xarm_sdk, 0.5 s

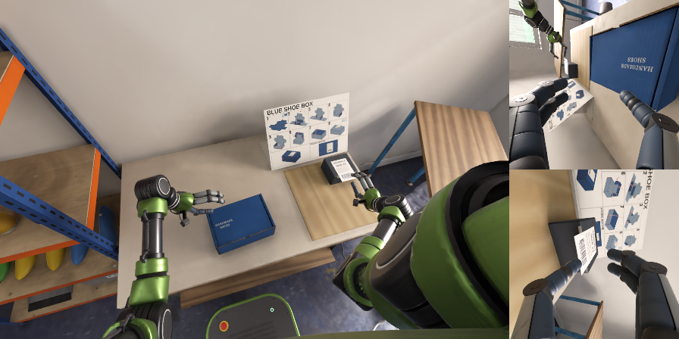R 483 -576 116, 96 0 -26, 26 0 96, 37, tips 0 -27 146, 12 27 147, -12 27 147. L 493 17 199, -5 -85 -53, 3 53 -85, 76, tips 0 47 145, 12 -46 147, -12 -46 146. Base. Head -16 56. Camera 101 -21 972, 54 -15 -83, -28 -96 0
right.set_servo_cartesian([483.1, -575.8, 116.1, 105.3, 0.0, 89.8])
right.set_gripper_position(248)
right.move_thumb(0.0, -27.0, 145.6)
right.move_index(11.5, 27.1, 146.6)
right.move_middle(-11.5, 26.8, 146.7)
left.set_servo_cartesian([492.8, 16.7, 199.0, -121.8, -0.1, 176.8])
left.set_gripper_position(509)
left.move_thumb(0.0, 47.0, 145.4)
left.move_index(11.5, -45.7, 146.7)
left.move_middle(-11.5, -45.6, 146.5)
base.move(0.0, 0.0, 0.0)
head.move(-16.1, 56.0)

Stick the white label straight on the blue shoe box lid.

right.set_servo_cartesian([514.5, -577.9, 83.4, 100.4, 0.3, 89.8])
right.set_gripper_position(149)
right.move_thumb(0.0, -18.1, 144.1)
right.move_index(11.5, 20.0, 145.2)
right.move_middle(-11.5, 19.5, 145.3)
left.set_servo_cartesian([492.9, 16.1, 199.0, -121.8, -0.1, 176.8])
left.set_gripper_position(513)
left.move_thumb(0.0, 46.6, 145.3)
left.move_index(11.5, -46.1, 146.7)
left.move_middle(-11.5, -45.8, 146.5)
head.move(-16.0, 56.0)
